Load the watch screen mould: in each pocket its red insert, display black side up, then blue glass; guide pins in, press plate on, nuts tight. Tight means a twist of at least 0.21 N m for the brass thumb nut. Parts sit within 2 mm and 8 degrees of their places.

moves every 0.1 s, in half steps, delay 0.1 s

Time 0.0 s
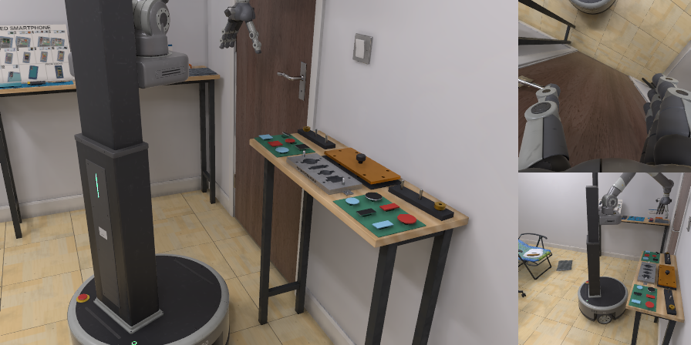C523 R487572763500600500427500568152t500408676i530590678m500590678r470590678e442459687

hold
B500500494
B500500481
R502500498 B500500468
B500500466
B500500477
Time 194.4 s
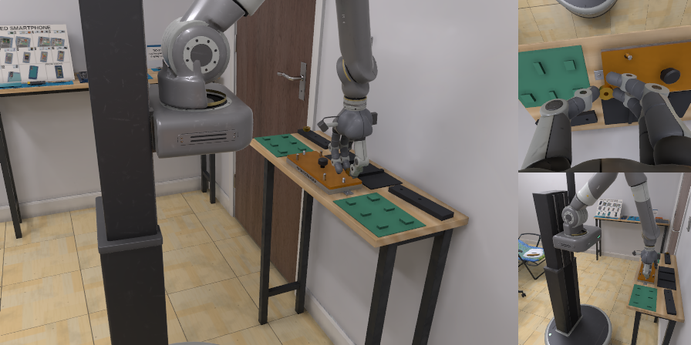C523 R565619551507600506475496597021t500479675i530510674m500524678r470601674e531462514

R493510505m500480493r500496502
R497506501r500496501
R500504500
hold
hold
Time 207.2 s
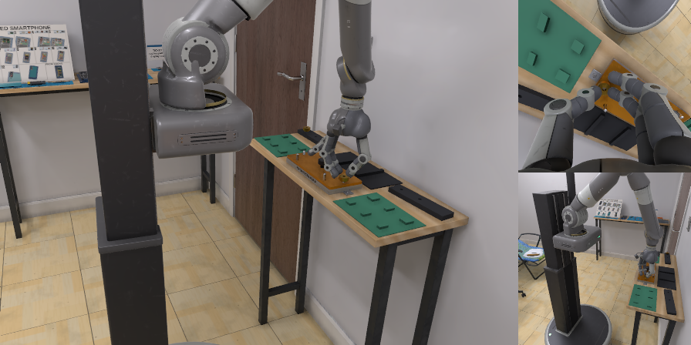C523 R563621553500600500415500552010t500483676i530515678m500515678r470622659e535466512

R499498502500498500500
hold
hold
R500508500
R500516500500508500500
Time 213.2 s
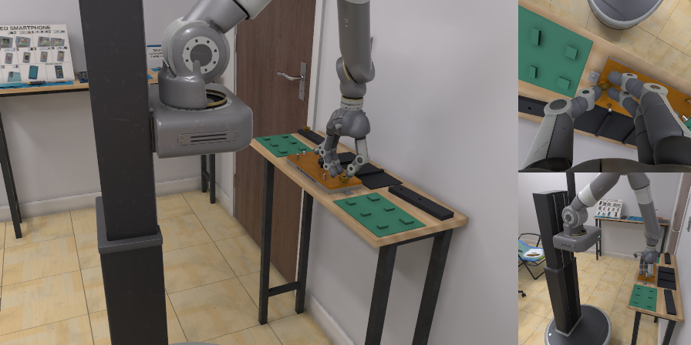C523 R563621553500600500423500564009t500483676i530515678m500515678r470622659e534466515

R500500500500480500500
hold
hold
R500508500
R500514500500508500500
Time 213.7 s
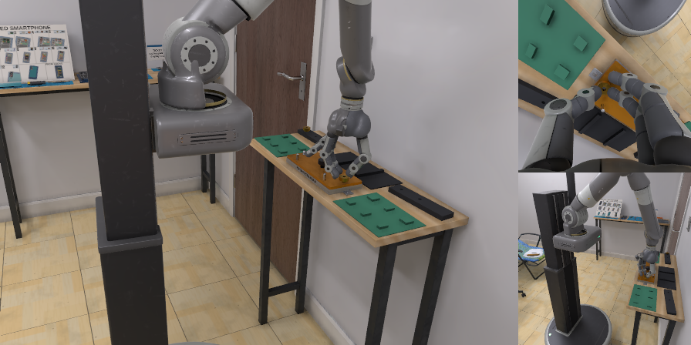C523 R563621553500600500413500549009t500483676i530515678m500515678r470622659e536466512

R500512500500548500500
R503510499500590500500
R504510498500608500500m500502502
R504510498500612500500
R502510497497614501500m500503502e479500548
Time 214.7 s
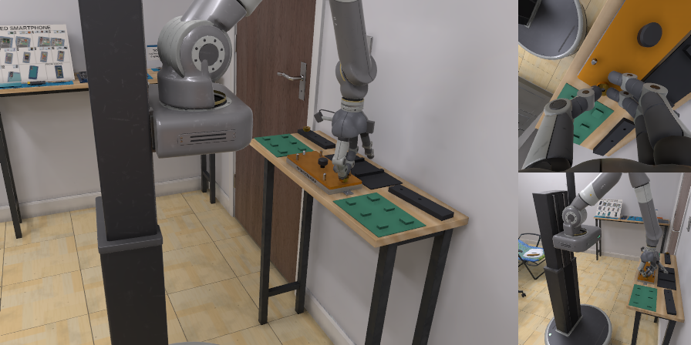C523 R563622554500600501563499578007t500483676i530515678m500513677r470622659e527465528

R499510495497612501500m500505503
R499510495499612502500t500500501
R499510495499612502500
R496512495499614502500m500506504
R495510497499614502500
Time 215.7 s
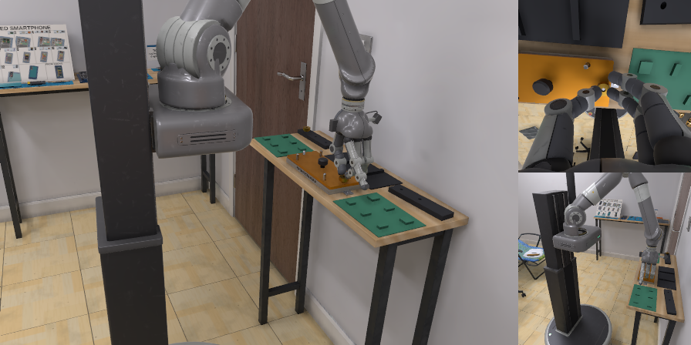C523 R564622553500600500532500405008t500483676i530515678m500514678r470622659e512468549

R496512500502612501500
R496512500499612502500m500507504
R496512502499612502500
R496512502500612500500m500508504
R497512501501612498500
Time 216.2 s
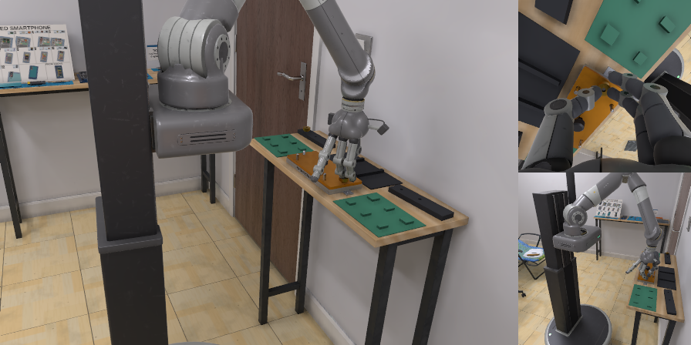C523 R563622553500600499433499426008t500483676i530515678m500514678r470622659e503475561

R498512503501604498500
R498504503500566500500
R499498502500516500500m500508504
R500498500503456499500m500505502
R501496498503410499500m500496498
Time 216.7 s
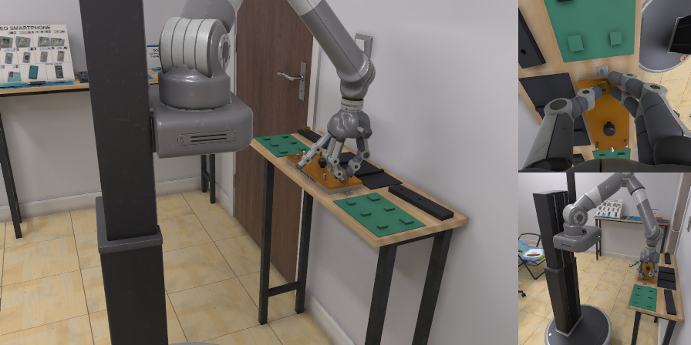C523 R563622553500600499404499471015t500483676i530515678m500521682r470622659e497481569

R501498498500394500500m500494497
R502498501500390500500m500495497
R502498501500388500500
R501498498500390500500
R501500498500390500500
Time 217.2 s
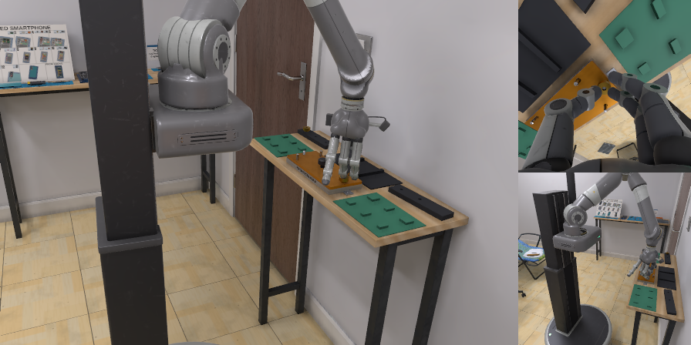C523 R563621553500600500476500403009t500483676i530515678m500515678r470622659e505472558

R500500500500390500500
R500500500502390501500
R500500500502390501500
R502500501500392500500
R500500500500392500500
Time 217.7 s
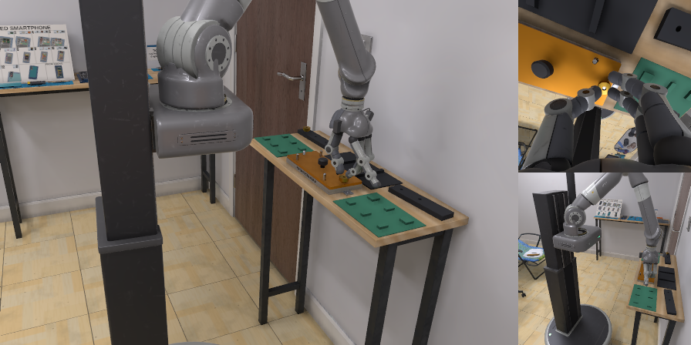C523 R563621553500600500574500432009t500483676i530515678m500515678r470622659e514467545

R500500500500390500500
R501500498500390500500
R500500500499392502500
R499500502499392502500
R499500502500390500500
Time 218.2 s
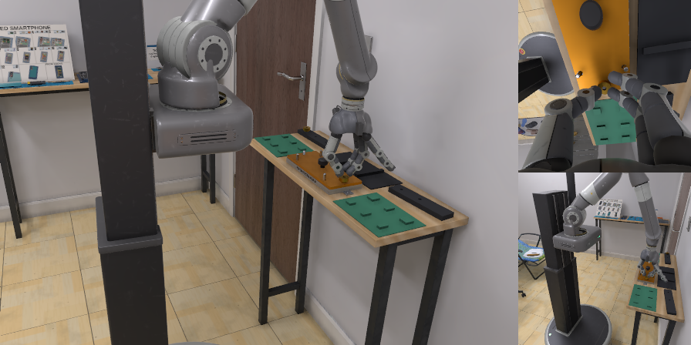C523 R563621553500600500595500532009t500483676i530515678m500515678r470622659e522465535

R500500500502390501500
R498500499502392501500
R500500500500392500500
R500500500500390500500
R498500499500390500500
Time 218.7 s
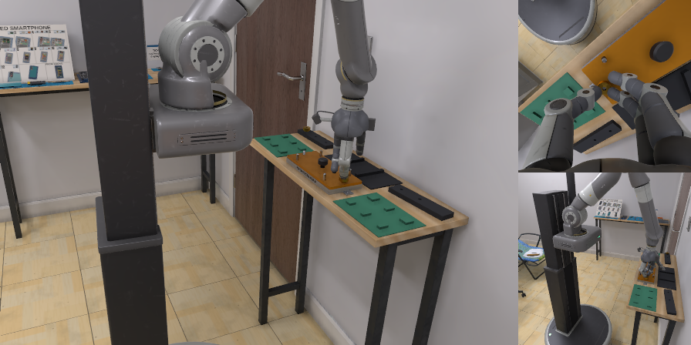C523 R563621554500600500518500598009t500483676i530515678m500515678r470622659e528464525

R499500497500392500500
R498500499500392500500
R500500500500390500500
R500500500500398500500
R500500500500438500500
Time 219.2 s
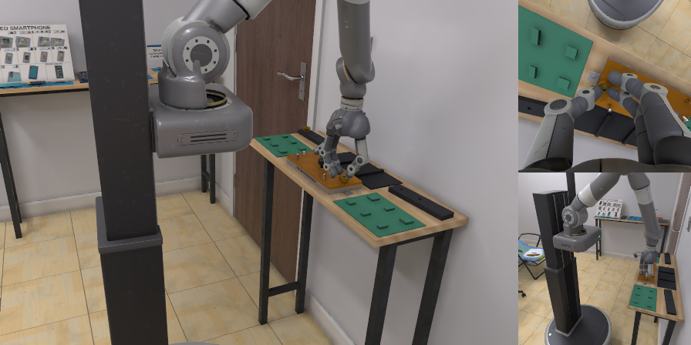C523 R563621553500600500423500564009t500483676i530515678m500515678r470622659e534466515

hold
hold
hold
R501508498
R500516500500508500500
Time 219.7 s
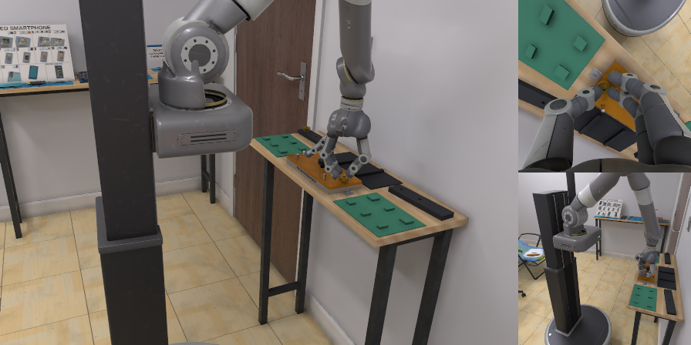C523 R563622553500600500413500549009t500483676i530515678m500515678r470622659e536466512

R500512500500548500500
R503510499500590500500
R503510499500608500500m500501502e479498544
R503510499500612500500t500500499m500502502
R503510499497612501500m500502503
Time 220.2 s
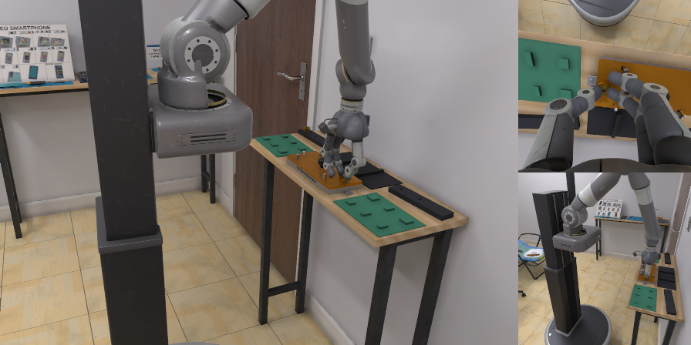C523 R563622554500600501462499593008t500483676i530515678m500514677r470622659e533466518

R502510497497612501500
R502510497498612499500m500503503
R501510494500614500500
R501510494499614502500m500504503
R500510496497612501500m500505504
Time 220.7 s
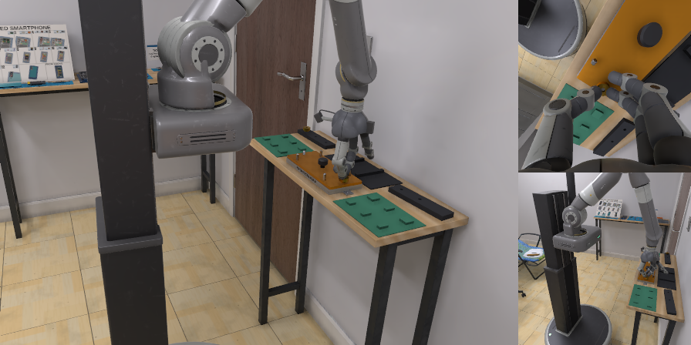C523 R564622554500600501563499578007t500483675i530515678m500513677r470622659e527465528

R498510496497612501500
R496510495499612502500
R497512494499612502500m500506503
R499512495499612502500m500506503
R495512497499612502500m500507503
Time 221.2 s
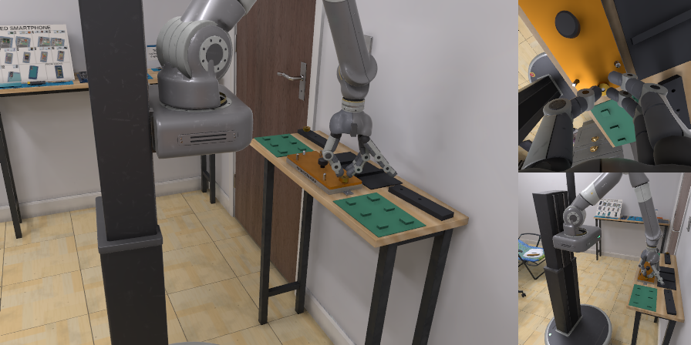C523 R564622553501600501598499482007t500483675i530515678m500513678r470622659e521465537

R495512497499612502500
R495512497499612502500m500508503
R497512498499612502500
R496512500501612503500
R496512500501612503500
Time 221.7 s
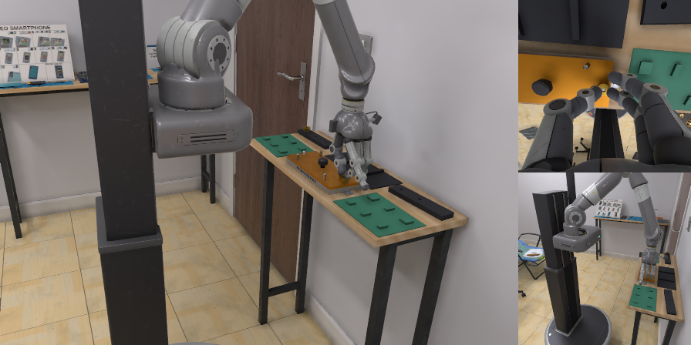C523 R564622553501600500532500405008t500483675i530515678m500514678r470622659e513468549

R496512500499612502500m500507504
R496512500500612500500m500508504
R495512501500612500500
R495512501502614501500
R495512504502612501500m500509504
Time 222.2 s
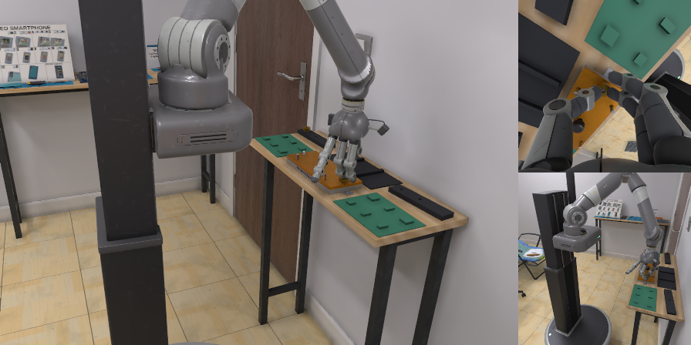C523 R563622553500600500433500426008t500483675i530515678m500514678r470622659e503475561

R497510505500604500500
R496504507500564500500
R497496505m500504502
R501492498501504498500t500500501m500495498
R502496497m500494497
